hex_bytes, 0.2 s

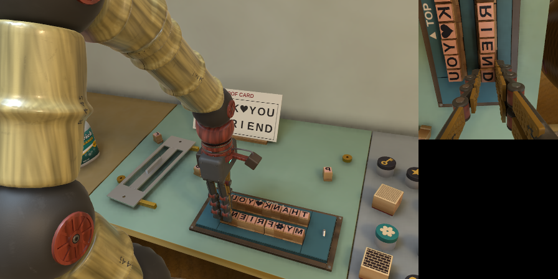R -33 623 600, 0 100 0, -42 0 -91, 21. Base. Camera 675, -7 57 82, 99 11 0

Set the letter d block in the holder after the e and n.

7FD800840800800800DC1800800800
